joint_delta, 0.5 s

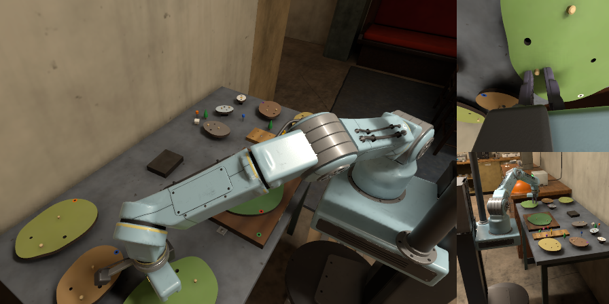R joints -70 67 -28 56 9 74 133, 417 579 850, 0 0 -100, -94 34 0, 17. Torso joints 520. Base. Camera 164 751 1445, 37 -67 -64, -85 -52 5

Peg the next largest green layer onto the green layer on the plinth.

R499504501502504493502500
